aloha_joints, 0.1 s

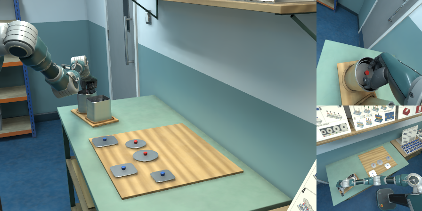R joints 44 11 -11 56 8 -62 13, 731 -222 925, -1 0 -100, 99 -15 -1, 16, tips 15 26 124, 15 70 125, 6 44 67, -10 41 60, -22 40 54. Torso joints 825. Base. Camera -1220 -682 1510, 95 4 -32, 3 -100 -2
[0.760, 0.199, -0.195, 0.978, 0.144, -1.087, 0.221, 0.17, 0.015, 0.026, 0.124, 0.015, 0.070, 0.125, 0.006, 0.044, 0.067, -0.010, 0.041, 0.060, -0.022, 0.040, 0.054, 0.825, 0.000, 0.000, 0.000]

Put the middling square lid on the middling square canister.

[0.761, 0.199, -0.195, 0.978, 0.144, -1.087, 0.221, 0.17, 0.015, 0.026, 0.124, 0.015, 0.069, 0.125, 0.006, 0.044, 0.070, -0.010, 0.041, 0.064, -0.022, 0.040, 0.057, 0.825, 0.000, 0.000, 0.000]
